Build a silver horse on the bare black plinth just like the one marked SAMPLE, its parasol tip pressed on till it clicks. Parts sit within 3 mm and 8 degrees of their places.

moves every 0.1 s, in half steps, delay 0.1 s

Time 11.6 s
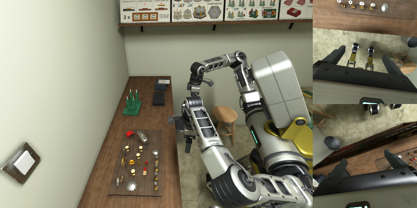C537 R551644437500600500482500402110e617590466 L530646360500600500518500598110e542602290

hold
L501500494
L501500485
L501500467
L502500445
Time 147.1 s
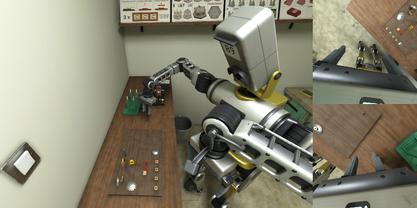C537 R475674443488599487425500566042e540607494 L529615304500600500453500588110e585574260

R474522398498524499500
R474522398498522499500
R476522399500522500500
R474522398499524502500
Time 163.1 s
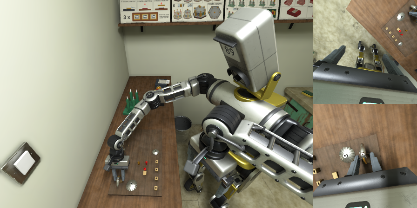C537 R444697341498594466400500504031e488623413 L529615304500600500453500588110e585575260

R500500500
R500500500500500500494
hold
R500500500500500500494
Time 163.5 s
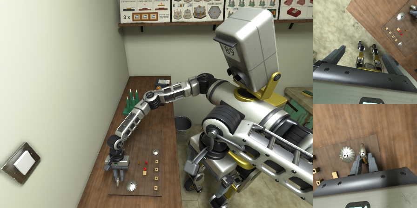C537 R444697341498594466400500504019e488623413 L529615304500600500453500588110e585575260

hold
R500500500500500500494
hold
R500500500500500500494
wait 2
R500490500498502499500
R500480500
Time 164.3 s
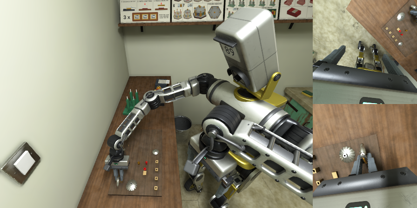C537 R444697342498594466400500504016e488623413 L529615304500600500453500588110e585575260

R498470499
R501462503e491474509
R506452519
R511448541
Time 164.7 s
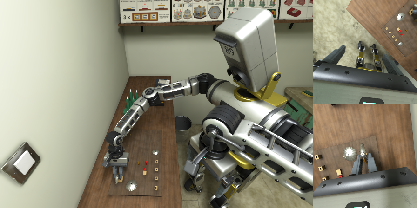C537 R444690342498594466400500505016e487619416 L529615304500600500453500588110e585575260

R519452565501500498500
R526458584
R529466595
R530470597
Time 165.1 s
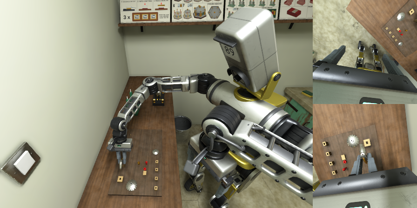C537 R449679358498594466400500505016e487612433 L529615304500600500453500588110e585575260

R529474596
R529478596
R529482599
R529482599
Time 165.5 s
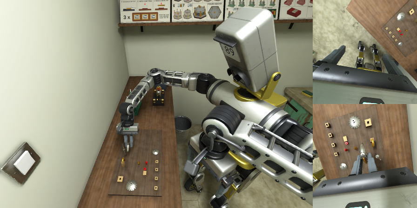C537 R456674379498594466400500505016e493608455 L529615304500600500453500588110e585575260

R529484599
R529486599
R529486599498502499500
R529488599
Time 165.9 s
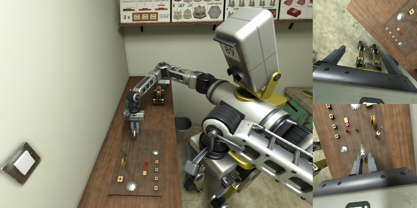C537 R462671401498594466400500505016e506606473 L529615304500600500453500588110e585575260

R529488599501500498500
R529490599
R529490599
R528490598
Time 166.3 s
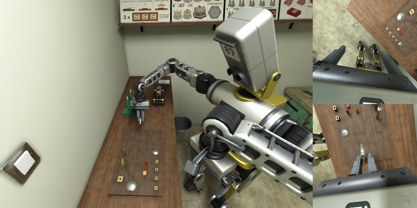C537 R469668423499594466400500506016e523605487 L529615304500600500453500588110e585575260

R529492599e575502532 Le500500500
R529492599e576506526
R528492598
R529494599
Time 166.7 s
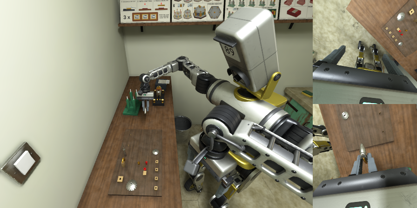C537 R476666445499594465400500506016e540605494 L529615304500600500453500588110e585575260

R529494599
R529494601
R529496599500502500500e548502506
R529498599e542506501
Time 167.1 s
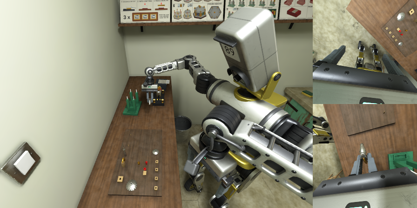C537 R483665468499594465400501506016e553604496 L529615304500600500453500588110e585575260

R528496598e535502502
R528496598e522500500
R529500599e518500500
R529502601e507502499
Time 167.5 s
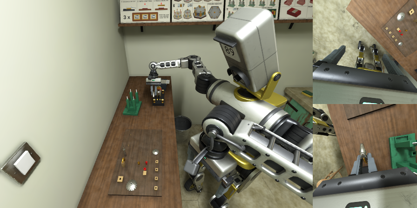C537 R489664489498594465400500506016e561605497 L529615304500600500453500588110e585575260

R529502599e500502500
R527504595e491500500
R524506583e487502498
R519508565503500499500
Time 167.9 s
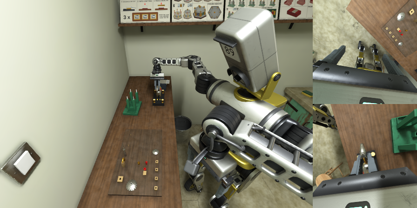C537 R496665511498594465400501507016e561605497 L529615304500600500453500588110e585575260

R512510544
R507510526
hold
hold
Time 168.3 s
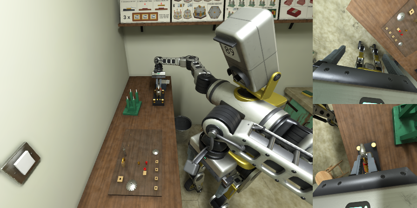C537 R499667519499594466400501507016e558606497 L529615304500600500453500588110e585575260

R500500500
hold
R499500502
R496504503499500502500
R494510504
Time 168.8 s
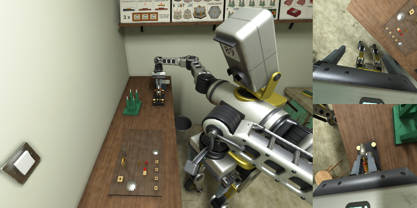C537 R499667520498594466400501507016e558606497 L529615304500600500453500588110e585575260

R496514505501500503500
R497516501
R500518500
R500516500
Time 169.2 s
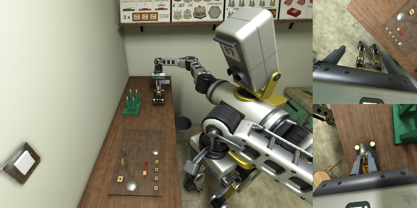C537 R498670520497594466400499506016e557607496 L529615304500600500453500588110e585575260

R499514502
R499512502
hold
hold
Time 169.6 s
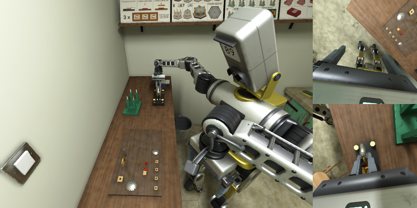C537 R498673520497594466400499506016e556608496 L529615304500600500453500588110e585575260

R501502503
hold
hold
R500502500500500500510
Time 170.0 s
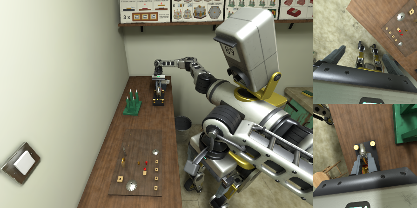C537 R498673520497594466400499506016e556608496 L529615303500600500453500588110e585575260

hold
hold
hold
hold
R500492500
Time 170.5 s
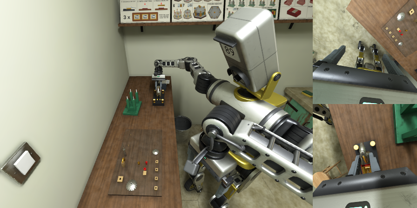C537 R498673520497594466400499506026e556608496 L529615304500600500453500588110e585575260

R500480500
R500464500
R500454500
R500448500
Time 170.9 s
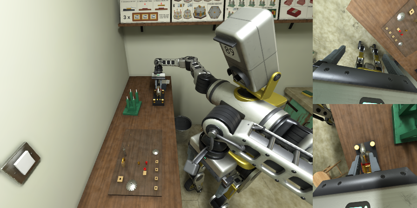C537 R498669520497594466400499506026e557606497 L529615304500600500453500588110e585575260

R500446496500500500508e506490501
R494450477
R484458455503500499500
R474472430507500499500
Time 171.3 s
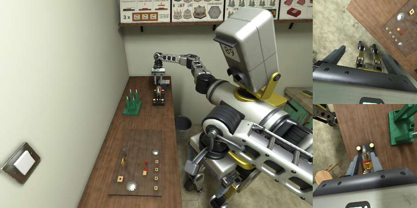C537 R497657518497594466400499506034e559603497 L529615304500600500453500588110e585575260

R468484411509500500500
R467492404507500499500
R468498402507500499500e496500500
R467500404507500499500e487504500
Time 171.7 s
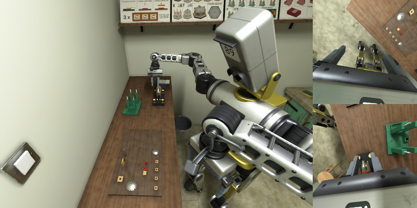C537 R491653500498596472400499506034e562600496 L529615304500600500453500588110e585575260

R467502404506500501500e471498499
R467506404507500499500e467500499
R467508404507500499500
R467508404507498499500
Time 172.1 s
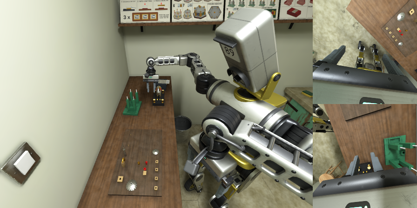C537 R483653479498598479400500506034e556601496 L529615304500600500453500588110e585575260

R467510404507498499500
R467508404508500502500
R467510404509500500500
R466510405507500499500
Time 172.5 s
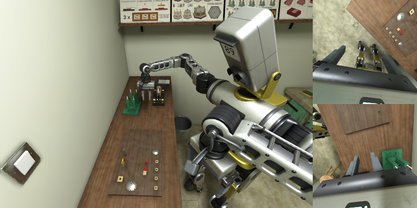C537 R476655457499599485400499506034e543600495 L529615304500600500453500588110e585575260

R468512406507500499500
R469512405509500500500
R467512404509500500500
R466514405507500499500
